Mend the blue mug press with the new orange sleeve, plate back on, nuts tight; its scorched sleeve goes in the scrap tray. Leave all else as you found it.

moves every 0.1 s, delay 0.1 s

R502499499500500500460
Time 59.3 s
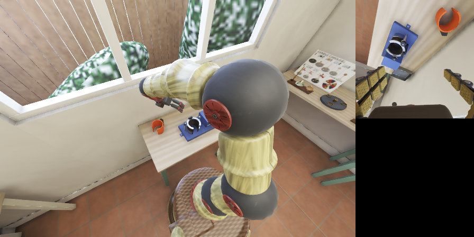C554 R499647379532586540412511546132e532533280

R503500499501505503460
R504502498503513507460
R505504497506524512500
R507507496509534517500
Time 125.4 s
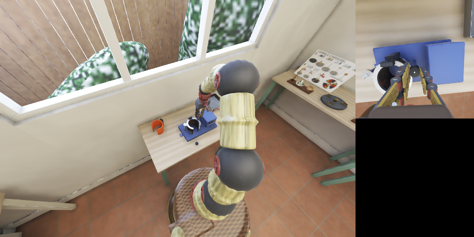C554 R549695396500600501586500552023e548554318

R501498497500439498500
R501498498500438498500
R501498498500438498500
R501498498500438498500
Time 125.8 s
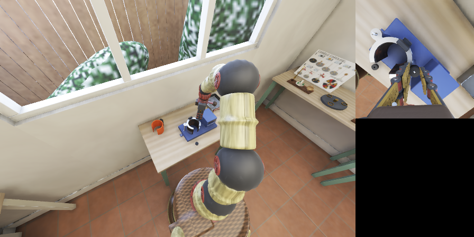C554 R549694396499600500502500600023e548554318

R501498498500438498500
R502498498500439499500
R502498498500444499500
R502498499500451499510
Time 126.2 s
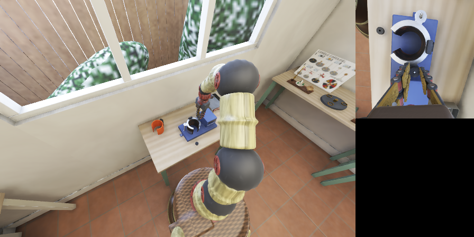C554 R549694396499600500431499572023e548554318

R501498499500464499500
R501498499500478499500
R501498499500490499500
Re498505499
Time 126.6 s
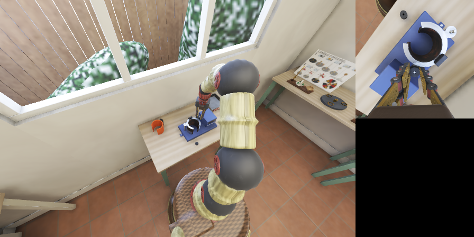C554 R549694396499600500403499526023e548554318

hold
hold
hold
hold
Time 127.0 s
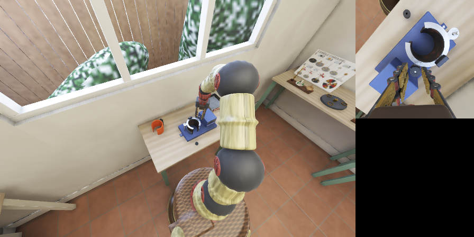C554 R549694396500600500403500523033e548554318

hold
R500498499500525500500
R500498499500550500500
R500498499501561500500
R500499498501561501500
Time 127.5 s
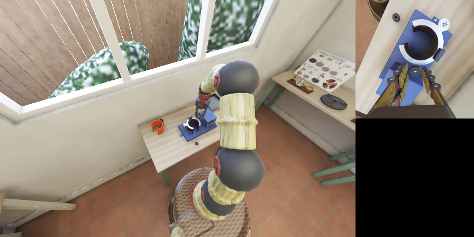C554 R549694396500600500417500555033e548554318

R499498498501561501500
R500498499500562501500
R500498499500562501500
R500499499500561501500
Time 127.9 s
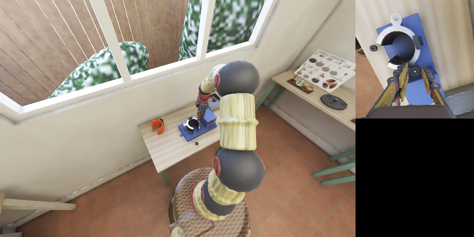C554 R549694396500600501491499600033e548554318

R500498499500561500500
R499498499500559500500
R499498499500549501500
R500498498500538501500
